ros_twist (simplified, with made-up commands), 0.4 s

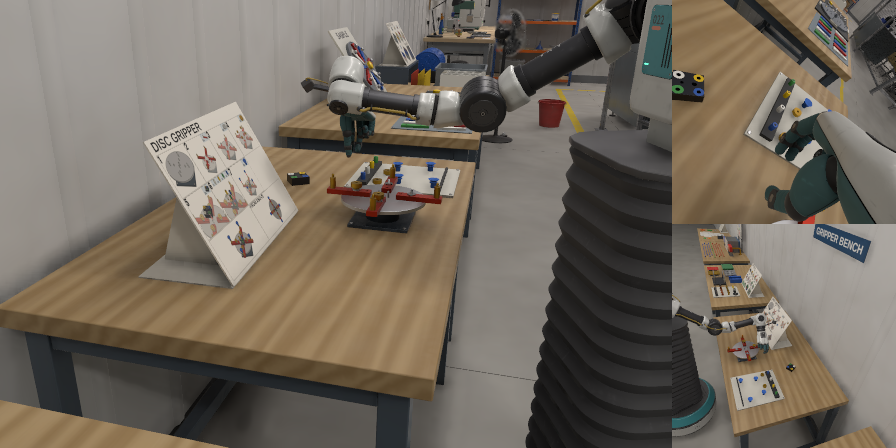R 507 -534 956, 0 0 -100, -38 -93 0, 37, tips 15 21 124, 24 73 125, 6 73 125, -10 40 65, -22 39 59. Base. Camera 680 933 1327, -8 -93 -36, -100 9 1

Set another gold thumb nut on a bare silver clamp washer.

twist: {linear: {x: -0.085, y: -0.256, z: -0.002}, angular: {x: 0.00, y: 0.00, z: 0.63}}
gripper: {position: 0.037}
thumb: {thumb_x: 0.000, thumb_y: 0.000, thumb_z: 0.000}
index: {index_x: 0.000, index_y: 0.000, index_z: 0.000}
middle: {middle_x: 0.000, middle_y: 0.000, middle_z: 0.000}
ring: {ring_x: 0.000, ring_y: 0.000, ring_z: 0.002}
little: {little_x: 0.000, little_y: 0.000, little_z: 0.000}
cmd_vel: {linear: {x: 0.000, y: 0.000}, angular: {z: 0.000}}
